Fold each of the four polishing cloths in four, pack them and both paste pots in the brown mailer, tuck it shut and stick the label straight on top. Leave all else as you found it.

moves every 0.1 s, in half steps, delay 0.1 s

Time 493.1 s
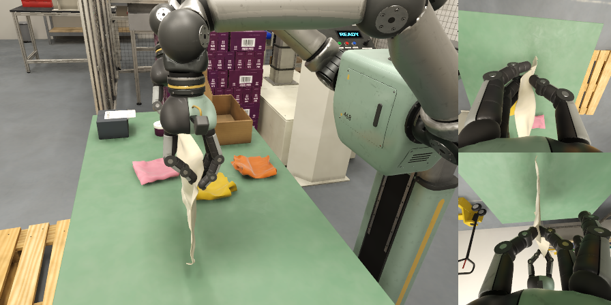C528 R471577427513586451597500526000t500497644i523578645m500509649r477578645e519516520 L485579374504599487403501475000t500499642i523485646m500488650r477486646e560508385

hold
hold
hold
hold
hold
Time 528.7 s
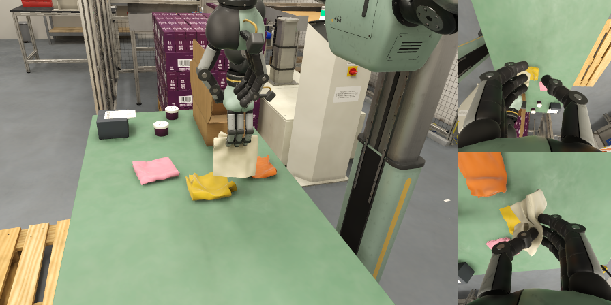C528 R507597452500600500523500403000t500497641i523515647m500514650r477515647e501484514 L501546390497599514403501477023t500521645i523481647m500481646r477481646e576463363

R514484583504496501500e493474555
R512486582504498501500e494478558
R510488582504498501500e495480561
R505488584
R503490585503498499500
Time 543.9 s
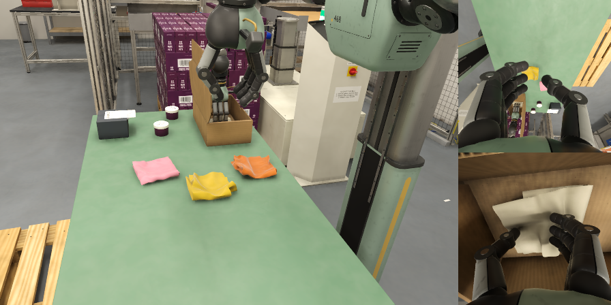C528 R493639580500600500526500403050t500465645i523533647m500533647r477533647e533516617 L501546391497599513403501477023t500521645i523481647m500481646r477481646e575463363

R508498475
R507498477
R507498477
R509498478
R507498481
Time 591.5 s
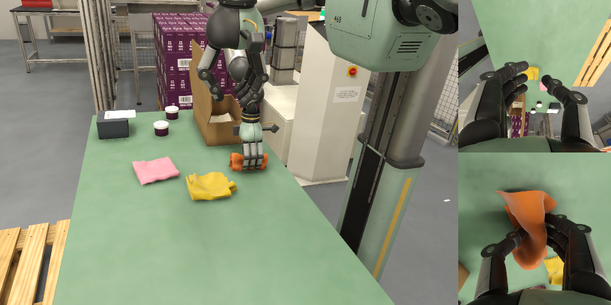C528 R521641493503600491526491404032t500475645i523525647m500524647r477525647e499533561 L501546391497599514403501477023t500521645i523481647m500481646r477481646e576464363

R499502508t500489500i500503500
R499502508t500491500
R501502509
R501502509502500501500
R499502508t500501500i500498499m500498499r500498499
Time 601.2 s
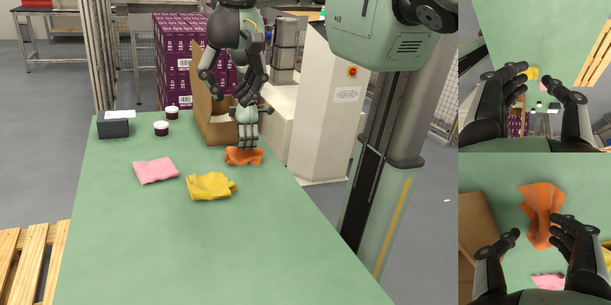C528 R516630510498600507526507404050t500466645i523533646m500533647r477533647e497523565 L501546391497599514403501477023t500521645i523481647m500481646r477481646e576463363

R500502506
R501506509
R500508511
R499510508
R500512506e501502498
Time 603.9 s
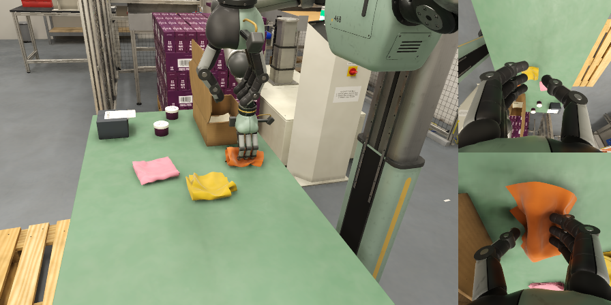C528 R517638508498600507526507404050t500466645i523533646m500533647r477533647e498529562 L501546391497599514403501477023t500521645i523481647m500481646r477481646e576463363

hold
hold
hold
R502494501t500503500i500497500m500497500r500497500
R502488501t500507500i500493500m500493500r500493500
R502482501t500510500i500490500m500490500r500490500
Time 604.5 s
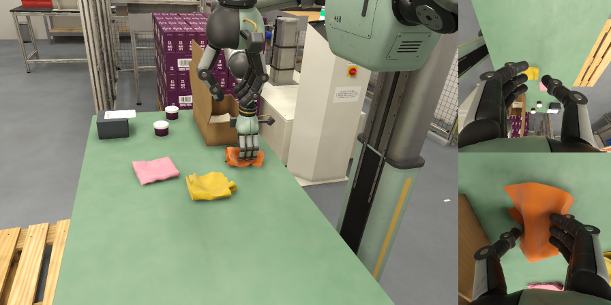C528 R517638507498600507526507404049t500466645i523533646m500533647r477533647e497529561 L501546391497599514403501477023t500521645i523481647m500481646r477481646e576463363

R503480499t500503500i500499500m500499500r500499500
R503480493t500512497i500494499m500494499r500494499
R504482489t500502500i500498500m500498500r500498500
R506488485498500499500t500504500i500495500m500495500r500495500
R507492481t500504500i500498500m500498500r500498500
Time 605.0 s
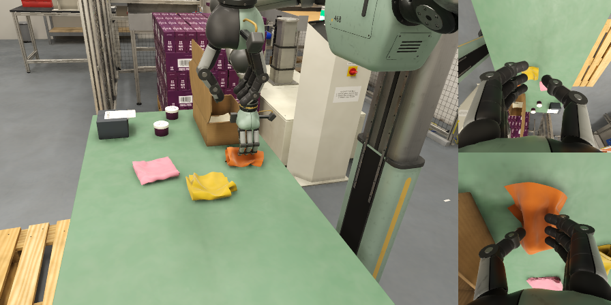C528 R517633506498600507526507404030t500477644i523524646m500524646r477524646e497526560 L501546391497599514403501477023t500521645i523481647m500481646r477481646e576463363

R508494480t500515495i500492498m500492498r500492498
R506494479498500499500t500500501i500499500m500499500r500499500e496498477
R506498481t500505499i500496500m500496500r500496500e496498483
R506500481498500499500t500493502i500502501m500502501r500502501e498502484
R507504481e499504482
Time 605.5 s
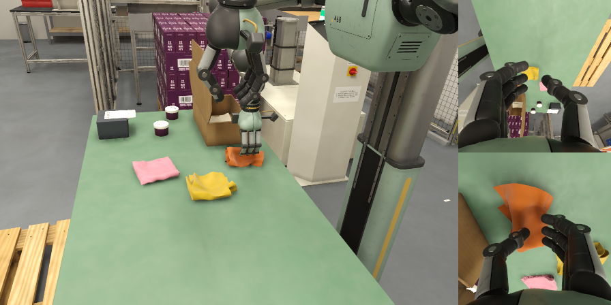C528 R519632500499600505526506404020t500482643i523519646m500519646r477520646e496526556 L501546391497599514403501477023t500521645i523481647m500481646r477481646e576463363

R507508483497500501500
R504514489t500497501
R502518494498500499500
R502518501
R501520503
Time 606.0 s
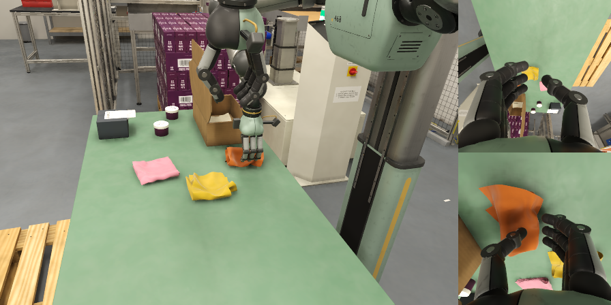C528 R520635496499600504526504404025t500477645i523520646m500521646r477521646e496529552 L501546390497599514403501477023t500521645i523481647m500481646r477481646e576463363

R501520503
R501520503
R501516503
R501510503
R503506503
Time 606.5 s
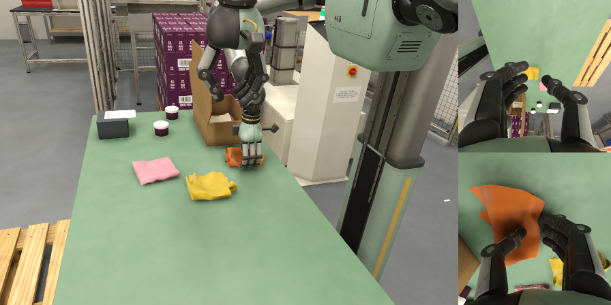C528 R519641496499600504526504404026t500477645i523521646m500521646r477521646e497532552 L501546391497599514403501477023t500521645i523481647m500481646r477481646e576463363

R503502503
hold
hold
R501500503498500499500t500501500i500499500m500499500r500499500
R500500504496500499500t500505500i500496500m500496500r500495500
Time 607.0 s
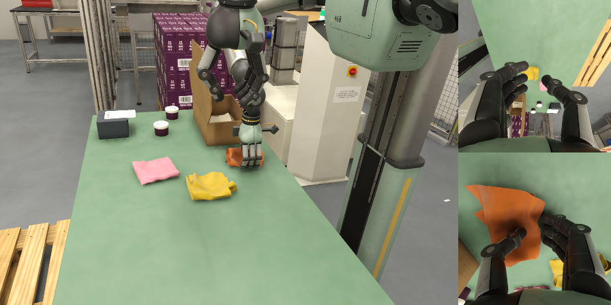C528 R519641496499600504526504404026t500477645i523521646m500521646r477521646e497533552 L501546391497599514403500477023t500521645i523481647m500481646r477481646e576463363

R500500506496500500500
R501500509i500496500m500496500r500495500
R501500509496500499500t500504500i500496500m500496500r500495500
R500500506t500504500i500496500m500496500r500495500
R500500506t500504500i500496500m500496500r500495500
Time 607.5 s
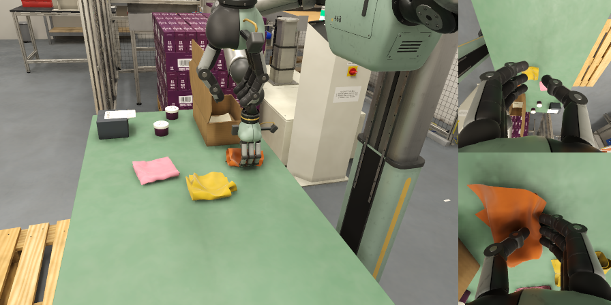C528 R519641498500600501526501403015t500483644i523515646m500515646r477514647e498532556 L501546391497599514403501477023t500521645i523481647m500481646r477481646e576463363

R500500506t500504500i500495500m500495500r500496500
R499500508t500504500i500495500
R501500507t500500501i500499500m500499500r500499500
R502500505t500510496i500495498m500494498r500494498
Rt500519491i500490496m500489496r500489496
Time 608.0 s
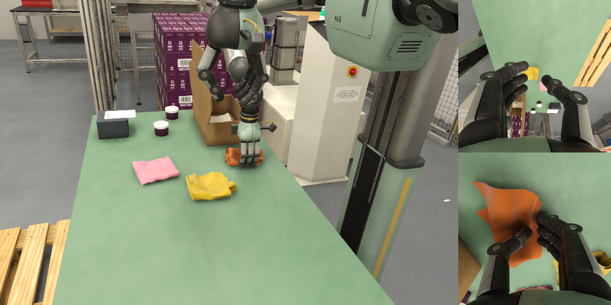C528 R519641499500600500526500403008t500486645i523511647m500512647r477510647e498532558 L501546391497599514403501477023t500521645i523481647m500481646r477481646e576463363

R501500503t500520489i500489495m500488495r500488495
Rt500514493i500493497m500491496r500492497
Rt500510496i500498500m500491497r500497499
Rt500506498i500501502m500492498r500501501
Rt500504499i500502502
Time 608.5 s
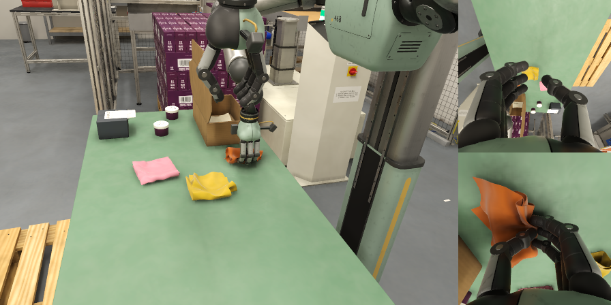C528 R519641499500600500526500403000t500495642i523502643m500512647r477500643e498532558 L501546391497599514403501477023t500521645i523481647m500481646r477481646e576463363

Rt500502499i500502501m500493498r500502501
Rt500501500i500502501r500502502
Rt500499501i500502501m500495499r500503502
Rt500498501i500502501
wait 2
Rt500499501i500501501m500497499r500502501
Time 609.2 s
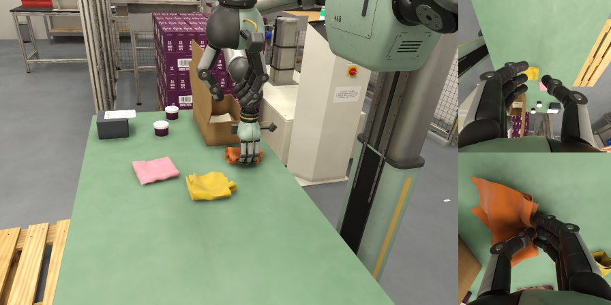C528 R519641499500600500526500403000t500492643i523506646m500510647r477504646e498532558 L501546391497599514403501477023t500521645i523481647m500481646r477481646e576463363

Rt500498501i500502501
R501496503t500494501i500506501m500502499r500507501
R502494501t500487501i500512500m500509499r500514501
R502490501t500485501i500515500m500513499r500517500
R502488501m500512500
R501488503
R501488503497500501500t500496500
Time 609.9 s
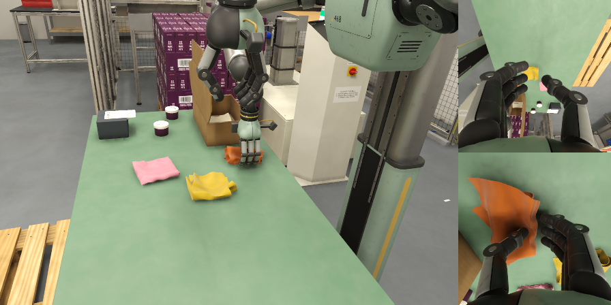C528 R519640499500600500526500403023t500479645i523520647m500520646r477520646e498531559 L501546391497599514403501477023t500521645i523481647m500481646r477481646e576463363

R501488503496500500500m500501500
R500490504496500499500
R500492504496500499500
hold
R501498503
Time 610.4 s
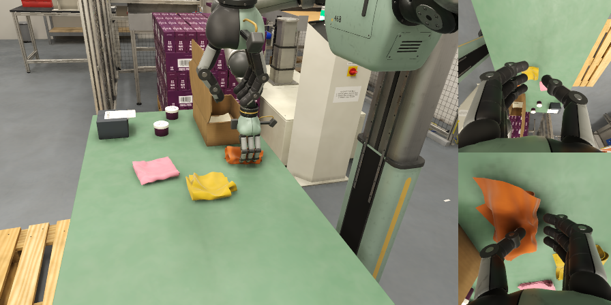C528 R519637499501600497526497404030t500475645i523523647m500523646r477523646e498530562 L501546391497599514403501477023t500521645i523481647m500481646r477481646e576463363

R502498501
R502498501
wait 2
R501502503
R501504503
R502506501
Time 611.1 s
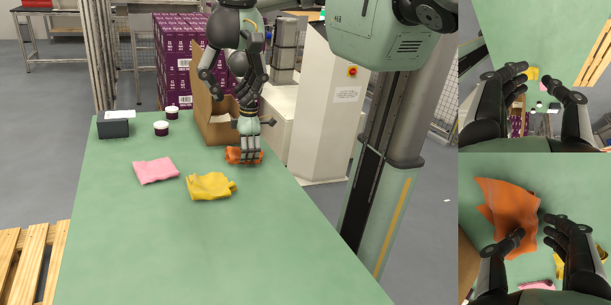C528 R519637500501600497526497404030t500475645i523523647m500523646r477523646e498530562 L501546391497599514403501477023t500521645i523481647m500481646r477481646e576463363

R502508501
R501510503
R501510503
R501510503e499502497
R501508503e499500497
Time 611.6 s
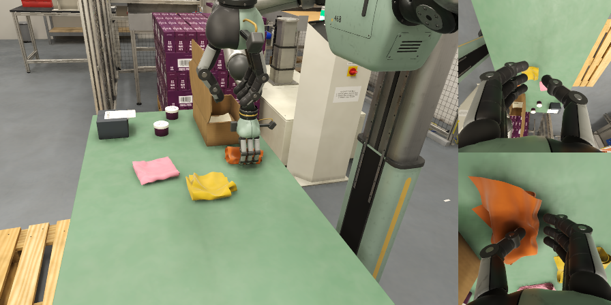C528 R518640500501600497526497404030t500475645i523523647m500523646r477523646e498531562 L501546391497599514403501477023t500521645i523481647m500481646r477481646e576463363

R501506503
hold
hold
R502502501
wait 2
R504504501504500501500t500502500i500497500m500498500r500498500
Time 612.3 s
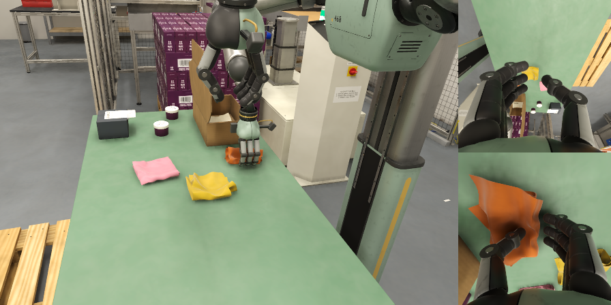C528 R518641500501600497526497404030t500476645i523523647m500523646r477523646e498531562 L501546391497599514403501477023t500521645i523481647m500481646r477481646e576463363

R504506501507500503500t500504500i500495500m500495500r500496500
R501504503506500500500i500495500r500496500
R500504504t500504500i500495500m500495500r500496500
R501502507t500504500i500495500m500495500r500496500
R501502509i500495500m500495500r500496500
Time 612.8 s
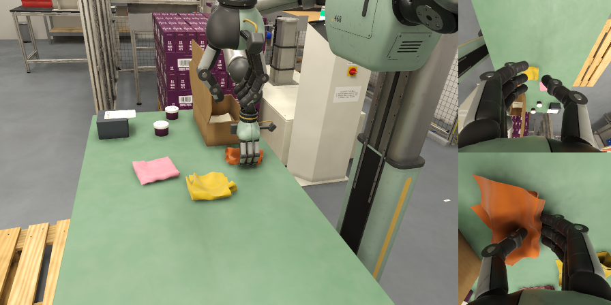C528 R518641500500600502526502404021t500479644i523517647m500518646r477518646e498532558 L501546390497599514403501477023t500521645i523481647m500481646r477481646e575463363

R501502509t500503501i500495500m500495500r500496500
R501502509t500503501i500495500m500495500r500496500
R501502509t500503501i500495500m500495500r500496500
R501502509497500501500t500504501r500496501
R499502508t500504500r500496500
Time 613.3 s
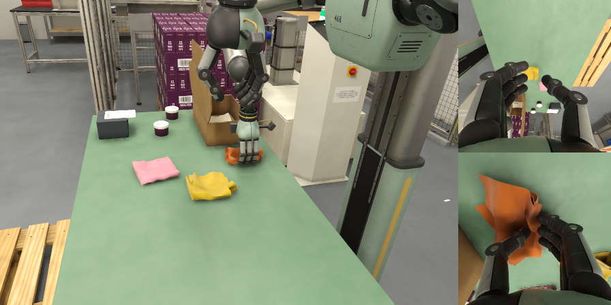C528 R518641502500600501526501404010t500485645i523511647m500512647r477513646e498531560 L501546390497599514403500477023t500521645i523481647m500481646r477481646e576463363

Rt500501500r500499500
R500504504t500509496i500493497m500493497r500495497
Rt500517492i500488496m500489496r500491496
Rt500517492i500489496m500489496
Rt500512494i500494497
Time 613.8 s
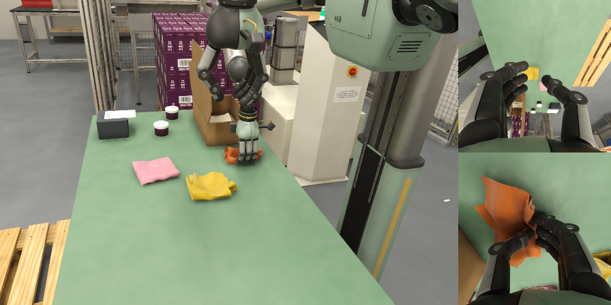C528 R518642502499600501526501404000t500491643i523503645m500509646r477506644e498531562 L501546391497599514403501477023t500521645i523481647m500481646r477481646e576463363

Rt500510496i500497499m500491497r500498500
Rt500507497i500499500m500492497r500499500
Rt500505498i500501501m500493498r500500501
Rt500504499r500501501
Rt500502500i500501501m500494499
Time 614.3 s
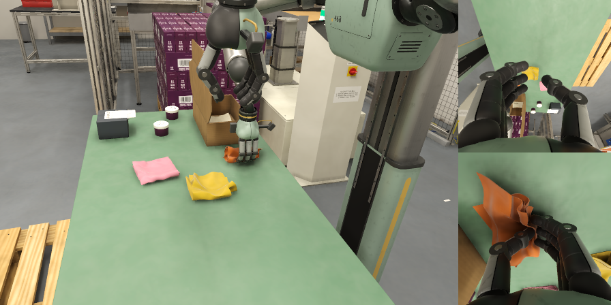C528 R518642502499600501526501404000t500492643i523502645m500510647r477505645e498531562 L501546391497599514403500477023t500521645i523481647m500481646r477481646e576463363

Rt500501500i500502501m500495499r500501501
Rt500501500r500501501
Rt500501500
Rt500501500m500496499r500501500
Rt500499500
R501498503i500501501m500497499r500501500
R501492503
R502482501
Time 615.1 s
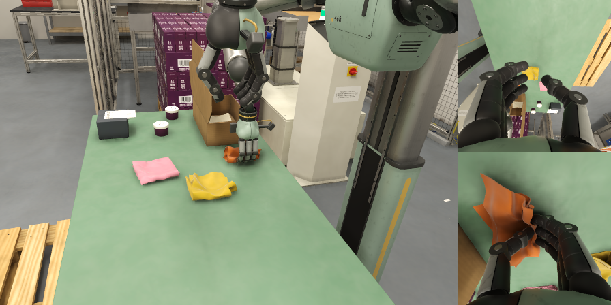C528 R518641503499600501526501404001t500490644i523504646m500508647r477507646e498531562 L501546391497599514403501477023t500521645i523481647m500481646r477481646e576463363

R503472499
R503468499
R503466499
R503466497e493476497
R502466494e491474496
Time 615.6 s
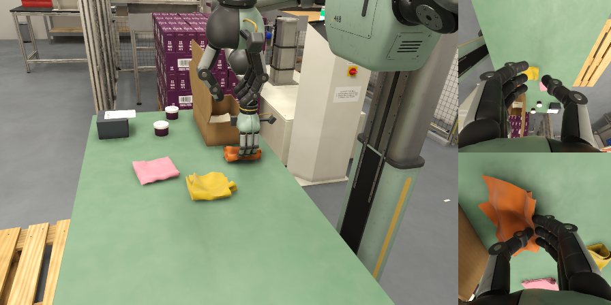C528 R518635502499600500526501404001t500489644i523505647m500508647r477507646e497528562 L501546391497599514403501477023t500521645i523481647m500481646r477481646e576463363

R504468495
R503466497
R503466497
R503466499
R503466499
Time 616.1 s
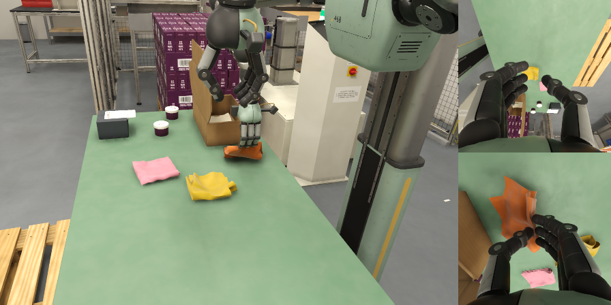C528 R518625501499600501526501403001t500489644i523505647m500508647r477507646e496522561 L501546391497599514403501477023t500521645i523481647m500481646r477481646e576463363

R501466498
R502466501
R502466501
R502466501498500499500e497466501
R502466501e496456499
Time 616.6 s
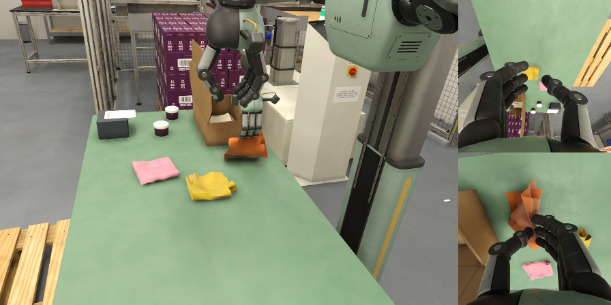C528 R518616500499600501526501404001t500489644i523505647m500508647r477507646e495516562 L501546391497599514403501477023t500521645i523481647m500481646r477481646e576463363

R502466501e496454494
R502466501
R504468501
R502472501
R502484501
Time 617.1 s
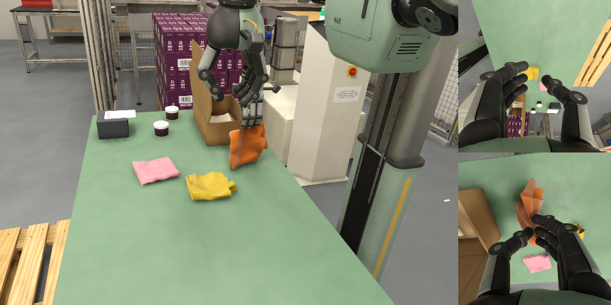C528 R519607500500600500526500403001t500489644i523505647m500508647r477507646e495505562 L501546391497599514403501477023t500521645i523481647m500481646r477481646e576464363

R502492501
hold
hold
R501500503
hold
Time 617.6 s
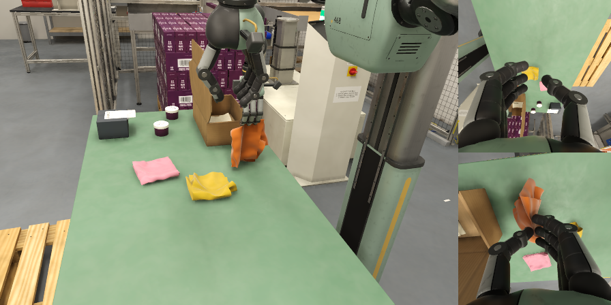C528 R518605500500600500526500403001t500489644i523505647m500508647r477507646e495505562 L501546391497599514403501477023t500521645i523481647m500481646r477481646e576464363

hold
hold
hold
hold
hold
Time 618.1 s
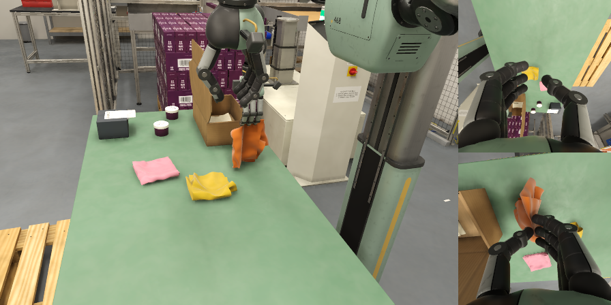C528 R518605500500600500526500403001t500489644i523505647m500508647r477507646e495505562 L501546391497599514403501477023t500521645i523481647m500481646r477481646e576464363

hold
hold
hold
hold
hold
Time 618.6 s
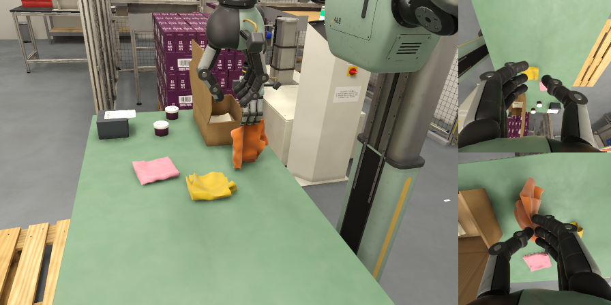C528 R518605500500600500526500403001t500489644i523505647m500508647r477507646e495505562 L501546391497599514403501477023t500521645i523481647m500481646r477481646e576464363

hold
R501498509502500501500
R499498519
R497498529504500501500
R494500536506500502500
R496506537507500503500e501482507
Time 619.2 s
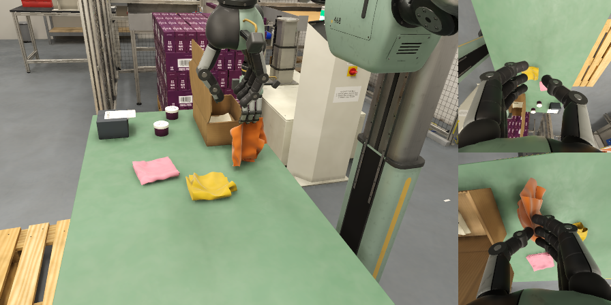C528 R518605504499600502526502403001t500489644i523505647m500508647r477507646e495505564 L501546391497599514403501477023t500521645i523481647m500481646r477481646e576464363

R498514532508500501500e499476493
R500516522508500501500e497492486
R502516512506500502500e497506486
R504514500506500502500
R507516488506500502500
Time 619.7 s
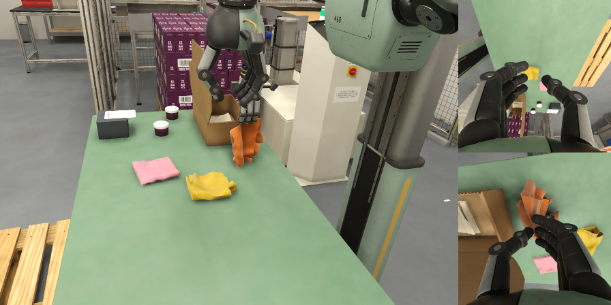C528 R517609511497600509526509404001t500489644i523505647m500508647r477507646e495502563 L501546391497599514403501477023t500521645i523481647m500481646r477481646e576464363

R510520474507500503500
R514526465510500502500
R514528460510500502500
R515528463509500504500e497510415
R515526463509500504500e503496406
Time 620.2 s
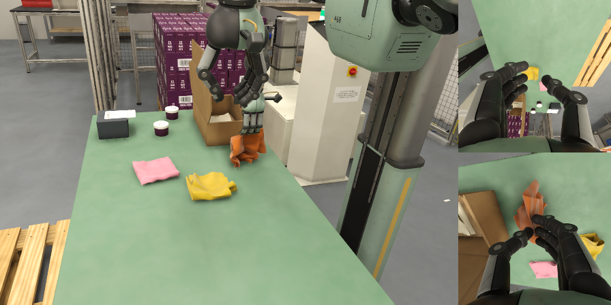C528 R519616502495598517525518405001t500489644i523505647m500508647r477507646e493507546 L501546390497599514403501477023t500521645i523481647m500481646r477481646e576464363

R513524462507500503500e508504415
R514526460508500501500e512524427
R515526463508500501500e515528431
R513526462507500503500
R514526465509500504500e522516429
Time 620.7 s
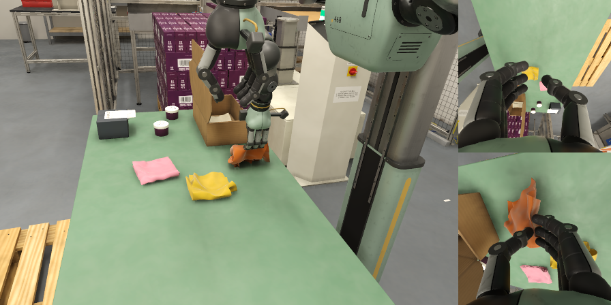C528 R522623492493596526525527407001t500489644i523505647m500508647r477507646e495511524 L501546390497599514403501477023t500521645i523481647m500481646r477481646e576464363

R515526463509500504500e529508421
R513528462508500501500e530514430
R512528464508500501500
R512526466507500503500
R513526467507500503500
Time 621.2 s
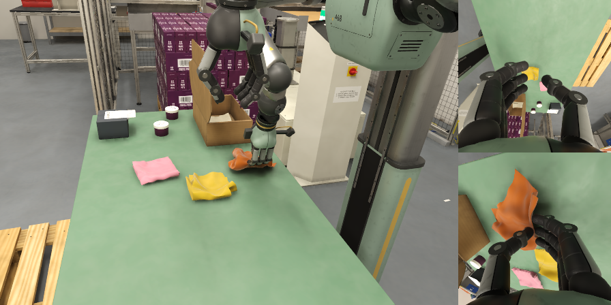C528 R525631481491594534524535410001t500489644i523505647m500508647r477507646e503516505 L501546390497599514403501477023t500521645i523481647m500481646r477481646e575463363

R513528467507498503500
R510522474506498502500
R507514481504500501500
R504506491
hold
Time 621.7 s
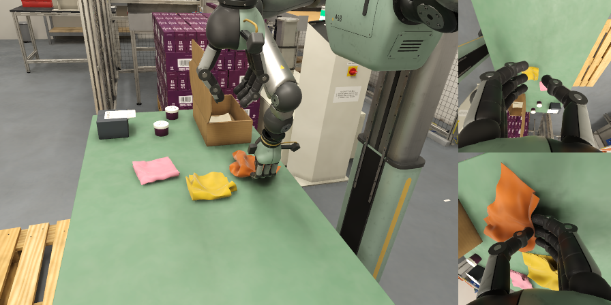C528 R527637474489591540524541412001t500489644i523505647m500508647r477507646e511523493 L501546390497599514403500477023t500521645i523481647m500481646r477481646e575463363

hold
hold
hold
hold
Rt500500501
Rt500497501i500503500m500502500r500503501
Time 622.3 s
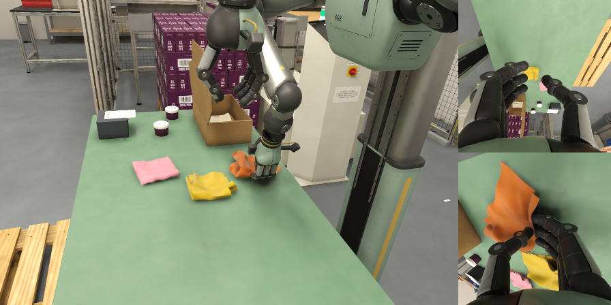C528 R527637474489591539524541412001t500489644i523505647m500507647r477507646e511523493 L501546390497599514403501477023t500521645i523481647m500481646r477481646e575463363

R502500501t500493501i500510501m500508500r500509501
Rt500490500i500514500m500512500r500512501
Rt500491500i500513500m500511500r500511500
hold
Ri500504500
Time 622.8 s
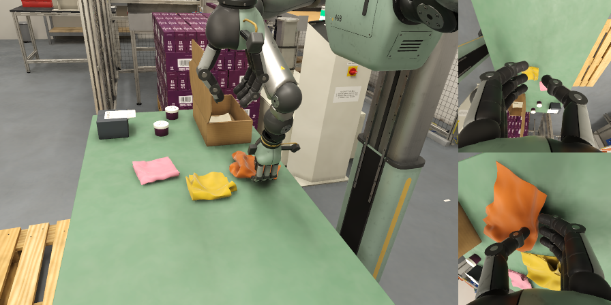C528 R527637473489591539524541412020t500480645i523518647m500518647r477519647e512523493 L501546390497599514403501477023t500521645i523481647m500481646r477481646e575463363

Rr500501500
hold
R502498501496500499500
R503496497493500497500
R502496494488500497500
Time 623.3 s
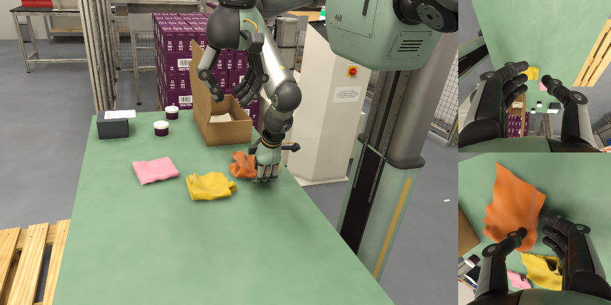C528 R527637473490592538524539411024t500478645i523520647m500520647r477521647e511523493 L501546390497599514403501477023t500521645i523481647m500481646r477481646e575463363

R502496494484500498500
R503492493483500495500
R504486491483500495500
R501474496481500494500
R499458504478500496500e465464555
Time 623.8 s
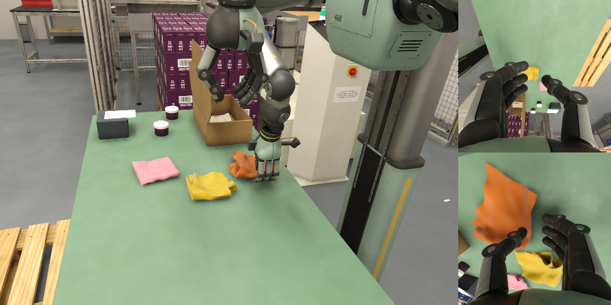C528 R528635470494597524526524406025t500478645i523521647m500520647r477521647e506520501 L501546391497599514403501477023t500521645i523481647m500481646r477481646e575463363

R489438517476500495500e459448574
R485426531477500493500e457438597
R482422540479500494500
R482430545483500495500
R483448536
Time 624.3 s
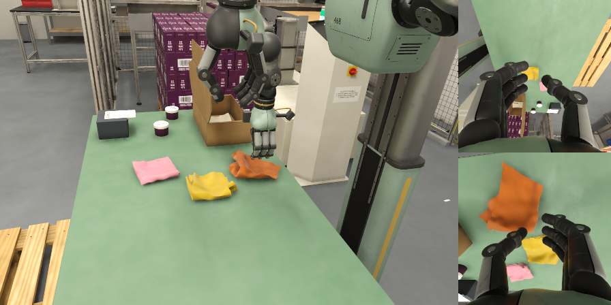C528 R525617476499600503526503404025t500478645i523521647m500520647r477521647e495506523 L501546391497599514403501477023t500521645i523481647m500481646r477481646e576464363

R488470525496500499500
R495484513
hold
R501500503
hold
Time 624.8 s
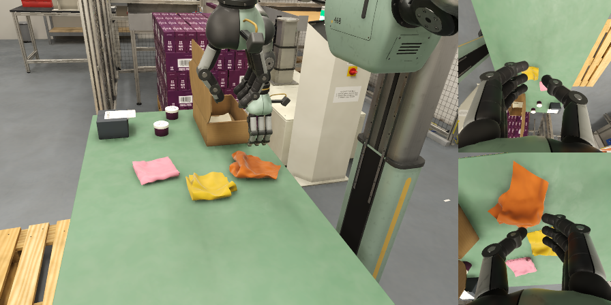C528 R523611480500600500526500404025t500478645i523521647m500520647r477521647e494501535 L501546390497599514403501477023t500521645i523481647m500481646r477481646e576464363

hold
hold
B497500500
B488500500
B474501500
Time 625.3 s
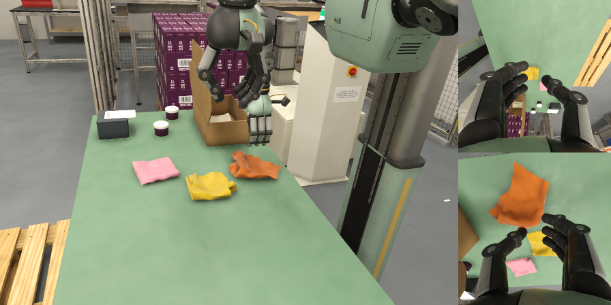C528 R523612481500600500526500404025t500478645i523521647m500520647r477521647e494501535 L501546391497599514403501477023t500521645i523481647m500481646r477481646e576464363

B460502500
B449502500
B442502500
B441503500
B444503500
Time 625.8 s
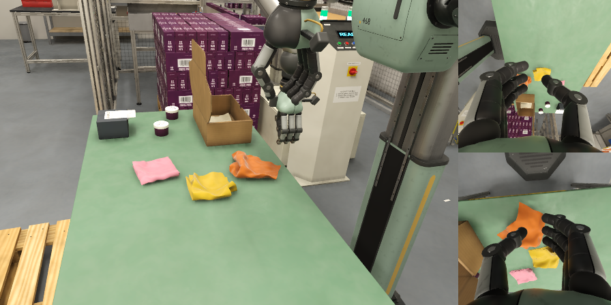C528 R552611487499600500527500404025t500478645i523521647m500520647r477521647e522501541 L531545397497599513403500477023t500521645i523481647m500481646r477481646e605464369

B449502500
B460502500
B473502500
B486501500
hold
